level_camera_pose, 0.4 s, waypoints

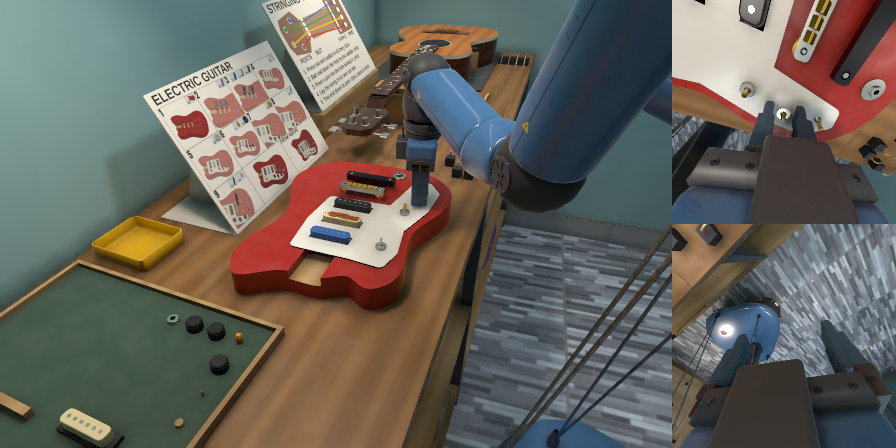R 474 410 960, 0 100 0, 74 0 67, 94. L 138 461 788, 0 100 0, 22 0 98, 27. Base. Camera 529, -2 55 83, 100 4 0
R619603490500600500574500567094 L535615447500600500522500598027 B500500500

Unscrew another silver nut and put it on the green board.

R619603490500600500574500568094 L534615447500600500590500544027 B500501500
